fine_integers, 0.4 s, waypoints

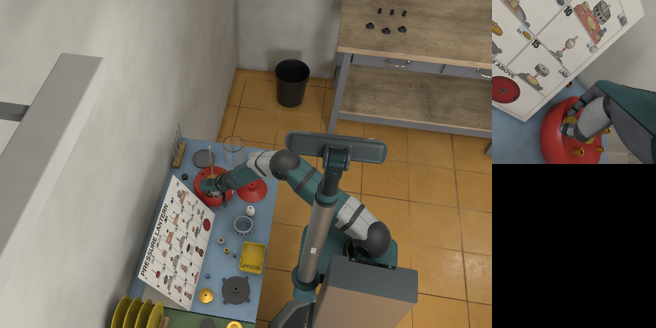R 334 598 88, 19 -4 -98, 18 98 0, 10, tips 17 24 124, 16 55 124, 7 43 64. Base. Camera -653 230 1763, 57 13 -81, 21 -98 0
33350,59756,8849,2684,29322,-260,1012,1691,2423,12388,1620,5532,12448,671,4339,6395,0,0,0

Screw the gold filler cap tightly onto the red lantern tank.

33695,59707,9019,4647,29971,-305,45,1788,5102,11642,2040,3145,11497,670,4511,6235,-1,0,1
